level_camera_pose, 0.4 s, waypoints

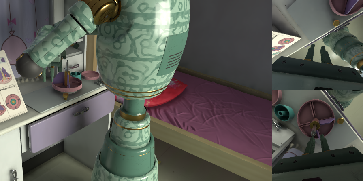R -338 622 1474, 0 100 1, 33 1 -94, 20. L -345 593 1272, 1 100 0, 99 -1 16, 22. Base. Camera 752, 5 43 90, 99 -11 0
R415656619500600501533501406020 L414648568501600500599499516022 B500500500

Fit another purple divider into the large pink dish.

R420647631501600501515500401020
